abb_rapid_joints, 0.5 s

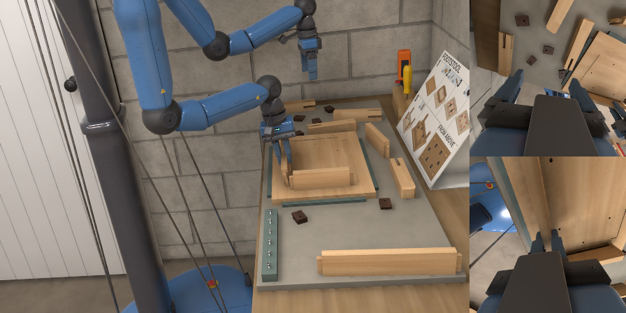R joints -26 -8 100 -4 -87 -54, 383 -84 86, 12 -1 -99, 98 -18 12, 17. L joints 7 21 89 0 -110 -7, 552 274 220, 0 0 -100, 0 -100 0, 94. Torso joints 831. Base. Camera 196 -1365 753, 3 90 -44, 99 -10 -13
T_ROB_R: MoveAbsJ [-25.8,-7.6,100.1,-3.5,-86.8,-53.8], vmax, fine, tool0;
T_ROB_R: g_MoveTo 17.3;
T_ROB_L: MoveAbsJ [7.0,21.0,89.0,0.0,-110.0,-7.0], vmax, fine, tool0;
T_ROB_L: g_MoveTo 94.0;
Set_torso [831.4];
Set_base [0.0,0.0,0.0];

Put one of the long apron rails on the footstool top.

T_ROB_R: MoveAbsJ [-25.9,-8.4,100.5,-3.9,-86.7,-53.7], vmax, fine, tool0;
T_ROB_R: g_MoveTo 0.1;
T_ROB_L: MoveAbsJ [6.9,20.9,89.1,0.0,-110.1,-7.0], vmax, fine, tool0;
Set_base [0.1,0.0,0.0];
